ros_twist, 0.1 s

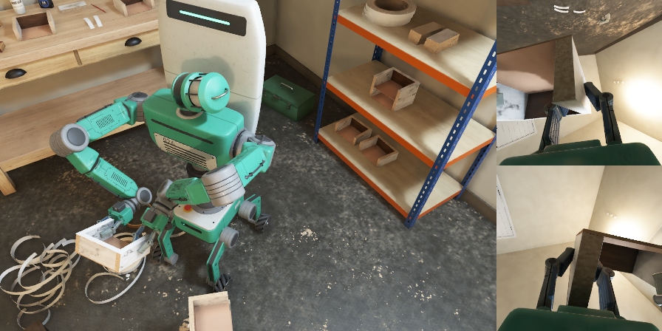R 525 -82 729, 98 6 19, -6 100 3, 19. L 514 86 744, 94 0 -35, 0 100 0, 19. Base. Camera 910 746 1832, -60 -34 -72, -49 87 -1

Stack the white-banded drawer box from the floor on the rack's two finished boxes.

right_twist: {linear: {x: -0.014, y: 0.003, z: 0.014}, angular: {x: -0.04, y: 0.54, z: -0.06}}
right_gripper: {position: 0.000}
left_twist: {linear: {x: -0.001, y: 0.001, z: 0.010}, angular: {x: 0.00, y: 0.00, z: 0.00}}
left_gripper: {position: 0.000}
cmd_vel: {linear: {x: 0.000, y: 0.000}, angular: {z: 0.00}}
